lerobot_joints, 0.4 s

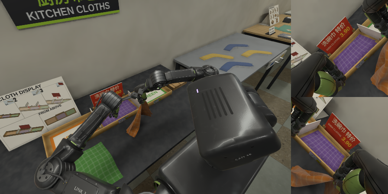R joints 96 38 -82 113 -114 82 -116, 493 -90 194, -1 1 -100, 98 19 0, 0, tips 15 34 123, 21 44 123, 5 45 124, -12 47 121, -28 49 110. L joints 82 32 -66 111 58 -93 58, 497 75 191, -1 0 -100, -98 21 1, 0, tips 13 -39 124, 21 -48 125, 4 -50 124, -13 -51 122, -28 -53 109. Torso joints 356. Base. Camera -4 252 764, 59 -45 -66, -62 -79 -2
{"right_j1.pos": 95.5, "right_j2.pos": 38.3, "right_j3.pos": -81.9, "right_j4.pos": 112.7, "right_j5.pos": -114.4, "right_j6.pos": 82.0, "right_j7.pos": -115.5, "right_grip.pos": 0, "right_thumb_x.pos": 14.9, "right_thumb_y.pos": 34.2, "right_thumb_z.pos": 122.7, "right_index_x.pos": 20.6, "right_index_y.pos": 44.2, "right_index_z.pos": 123.5, "right_middle_x.pos": 4.7, "right_middle_y.pos": 44.9, "right_middle_z.pos": 124.2, "right_ring_x.pos": -12.2, "right_ring_y.pos": 47.1, "right_ring_z.pos": 121.5, "right_little_x.pos": -27.6, "right_little_y.pos": 49.3, "right_little_z.pos": 109.5, "left_j1.pos": 82.4, "left_j2.pos": 32.5, "left_j3.pos": -66.5, "left_j4.pos": 110.9, "left_j5.pos": 57.9, "left_j6.pos": -92.6, "left_j7.pos": 58.4, "left_grip.pos": 0, "left_thumb_x.pos": 13.5, "left_thumb_y.pos": -38.8, "left_thumb_z.pos": 123.8, "left_index_x.pos": 21.3, "left_index_y.pos": -47.8, "left_index_z.pos": 124.8, "left_middle_x.pos": 4.0, "left_middle_y.pos": -49.7, "left_middle_z.pos": 124.5, "left_ring_x.pos": -12.6, "left_ring_y.pos": -50.8, "left_ring_z.pos": 121.8, "left_little_x.pos": -27.9, "left_little_y.pos": -53.2, "left_little_z.pos": 108.9, "t1.pos": 356.0, "forward.pos": 0.0, "left.pos": 0.0, "turn_left.pos": 0.0}

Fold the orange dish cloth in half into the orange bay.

{"right_j1.pos": 96.4, "right_j2.pos": 38.0, "right_j3.pos": -81.3, "right_j4.pos": 112.1, "right_j5.pos": -113.3, "right_j6.pos": 82.7, "right_j7.pos": -116.0, "right_grip.pos": 0, "right_thumb_x.pos": 15.9, "right_thumb_y.pos": 38.4, "right_thumb_z.pos": 121.5, "right_index_x.pos": 19.9, "right_index_y.pos": 40.3, "right_index_z.pos": 121.5, "right_middle_x.pos": 4.7, "right_middle_y.pos": 43.8, "right_middle_z.pos": 123.5, "right_ring_x.pos": -12.2, "right_ring_y.pos": 47.7, "right_ring_z.pos": 121.4, "right_little_x.pos": -27.5, "right_little_y.pos": 49.3, "right_little_z.pos": 109.5, "left_j1.pos": 79.0, "left_j2.pos": 35.9, "left_j3.pos": -63.2, "left_j4.pos": 112.6, "left_j5.pos": 59.2, "left_j6.pos": -87.3, "left_j7.pos": 59.3, "left_grip.pos": 43, "left_thumb_x.pos": 13.7, "left_thumb_y.pos": -14.2, "left_thumb_z.pos": 124.6, "left_index_x.pos": 22.6, "left_index_y.pos": -79.6, "left_index_z.pos": 126.3, "left_middle_x.pos": 3.9, "left_middle_y.pos": -72.4, "left_middle_z.pos": 125.6, "left_ring_x.pos": -12.6, "left_ring_y.pos": -74.1, "left_ring_z.pos": 122.1, "left_little_x.pos": -28.2, "left_little_y.pos": -75.8, "left_little_z.pos": 110.2, "t1.pos": 356.0, "forward.pos": 0.2, "left.pos": 0.0, "turn_left.pos": 0.0}
